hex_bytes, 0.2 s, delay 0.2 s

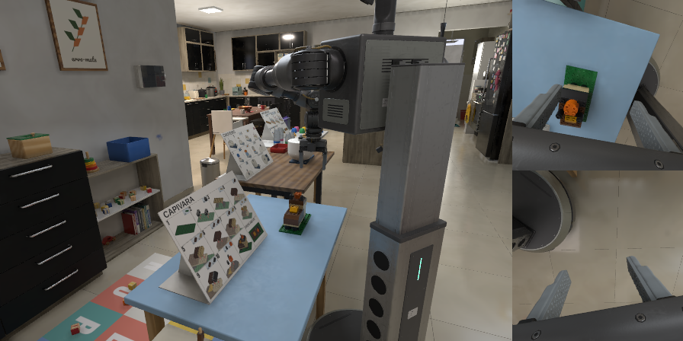R 652 477 1338, 0 100 0, 22 0 98, 74. L 241 387 1269, 0 100 0, 92 0 -39, 90. Base. Camera 619, -1 30 95, 100 3 0

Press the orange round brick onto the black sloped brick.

done
